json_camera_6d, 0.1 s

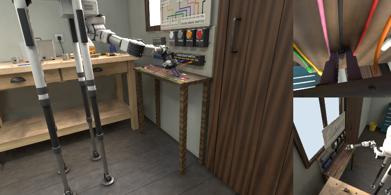R 225 -163 1287, 46 87 -20, 75 -26 61, 15. Base. Camera 1061, -5 -94 -33
{"arm": {"position": [0.225, -0.163, 1.287], "rotation": [-0.478, 0.429, 0.767, 0.748, -0.259, 0.611], "gripper": 0.015}, "base": [0.000, 0.000, 0.000]}

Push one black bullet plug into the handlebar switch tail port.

{"arm": {"position": [0.225, -0.163, 1.287], "rotation": [-0.478, 0.428, 0.767, 0.747, -0.260, 0.612], "gripper": 0.015}, "base": [0.000, 0.000, 0.000]}
